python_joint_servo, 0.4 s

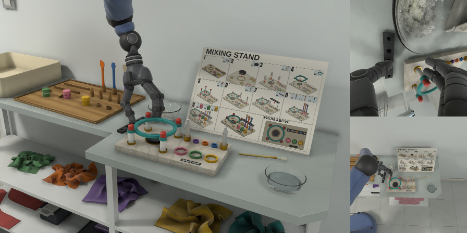R joints 107 15 -139 91 -74 14 -132, 783 -258 49, -12 -44 -89, 37 -85 37, 79, tips 0 -51 177, 15 51 178, -15 50 178. Torso joints 743. Base. Camera 133 -1138 518, 62 68 -40, 75 -66 3
arm.servo_j([1.870, 0.258, -2.423, 1.580, -1.285, 0.246, -2.311])
arm.gripper.move(0.079)
arm.move_thumb(0.000, -0.051, 0.177)
arm.move_index(0.015, 0.051, 0.178)
arm.move_middle(-0.015, 0.050, 0.178)
torso.move(0.743)
base.move(0.000, 0.000, 0.000)

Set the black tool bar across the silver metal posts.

arm.servo_j([1.864, 0.233, -2.405, 1.585, -1.295, 0.251, -2.280])
arm.gripper.move(0.081)
arm.move_thumb(0.000, -0.052, 0.177)
arm.move_index(0.015, 0.050, 0.178)
arm.move_middle(-0.015, 0.051, 0.178)
